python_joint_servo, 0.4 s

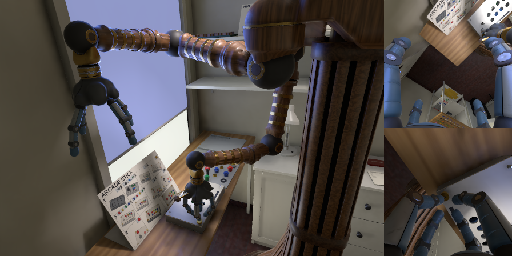R joints -85 12 32 92 -6 -101 123, 366 213 948, 0 0 -100, 33 -94 0, 31, tips 0 -26 178, 26 0 178, 0 25 178, -26 0 178. L joints -27 98 80 118 -102 -95 -2, 526 489 1449, 0 0 -100, 0 -100 0, 195, tips 0 110 179, 110 0 179, 0 -110 179, -110 0 179. Torso joints 643. Base. Camera -27 914 1722, 45 -80 -39, -88 -47 -7
right.servo_j([-1.488, 0.204, 0.566, 1.601, -0.109, -1.770, 2.140])
right.gripper.move(0.031)
right.move_thumb(0.000, -0.026, 0.178)
right.move_index(0.026, 0.000, 0.178)
right.move_middle(0.000, 0.025, 0.178)
right.move_ring(-0.026, 0.000, 0.178)
left.servo_j([-0.477, 1.706, 1.394, 2.054, -1.772, -1.661, -0.028])
left.gripper.move(0.195)
left.move_thumb(0.000, 0.110, 0.179)
left.move_index(0.110, 0.000, 0.179)
left.move_middle(0.000, -0.110, 0.179)
left.move_ring(-0.110, 0.000, 0.179)
torso.move(0.643)
base.move(0.000, 0.000, 0.000)

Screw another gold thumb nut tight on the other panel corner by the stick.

right.servo_j([-1.398, 0.057, 0.546, 1.773, -0.032, -1.821, 1.649])
right.gripper.move(0.004)
right.move_thumb(0.000, -0.014, 0.172)
right.move_index(0.007, 0.000, 0.169)
right.move_middle(0.000, 0.007, 0.169)
right.move_ring(-0.009, 0.000, 0.169)
